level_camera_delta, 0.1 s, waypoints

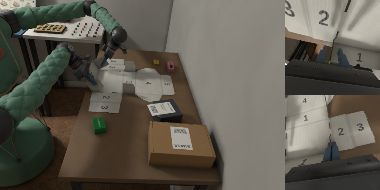R -198 638 922, 62 78 1, 2 0 -100, 2. L -194 648 1159, -50 86 -1, 2 0 -100, 34. Base. Camera 704, 5 60 80, 100 -9 0

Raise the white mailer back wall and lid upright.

R505502500500500509498 L505500500500501500500 B500500500
